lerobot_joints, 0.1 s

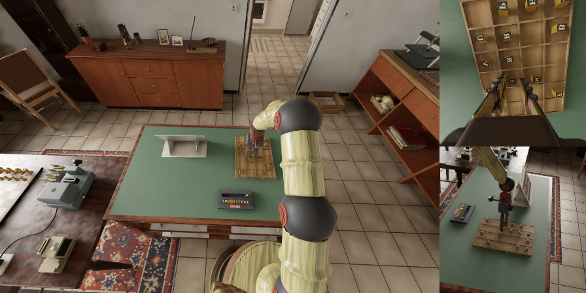R joints -13 47 8 88 0 37 6, 670 153 55, -1 0 -100, 12 -99 0, 32. Torso joints 261. Base. Camera 52 211 943, 58 14 -81, 23 -97 0
{"j1.pos": -13.4, "j2.pos": 47.0, "j3.pos": 7.5, "j4.pos": 88.3, "j5.pos": 0.1, "j6.pos": 37.1, "j7.pos": 6.4, "grip.pos": 24, "t1.pos": 261.0, "forward.pos": 0.0, "left.pos": 0.0, "turn_left.pos": 0.0}

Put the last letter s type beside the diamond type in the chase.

{"j1.pos": -13.3, "j2.pos": 47.6, "j3.pos": 7.9, "j4.pos": 88.0, "j5.pos": 0.1, "j6.pos": 36.3, "j7.pos": 6.4, "grip.pos": 24, "t1.pos": 261.1, "forward.pos": 0.0, "left.pos": 0.0, "turn_left.pos": 0.0}
